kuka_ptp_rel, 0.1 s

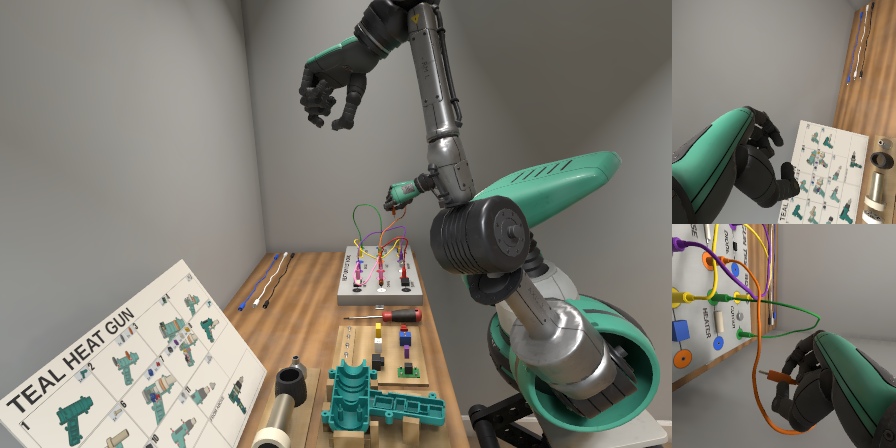R joints 146 120 -77 102 87 -80 -67, 344 -677 177, 39 -63 -67, 87 48 5, 1, tips 17 34 106, 18 57 108, 6 44 66, -10 42 59, -22 40 54. L joints 156 12 -43 44 68 -116 -14, 479 134 508, 34 20 -92, -72 68 -12, 13, tips 17 -27 107, 17 -66 107, 6 -44 75, -10 -40 66, -21 -39 59. Torso joints 121. Base. Camera 403 765 536, 10 -96 -27, -99 -9 -5

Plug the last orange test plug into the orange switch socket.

R: PTP_REL {A1 0.07, A2 1.62, A3 -1.65, A4 1.62, A5 -0.75, A6 2.26, A7 -0.67}
R: GRIP(0.0)
L: PTP_REL {A1 0.01, A2 -0.07, A3 -0.03, A4 -0.14, A5 -0.03, A6 0.06, A7 -0.07}
L: GRIP(12.5)
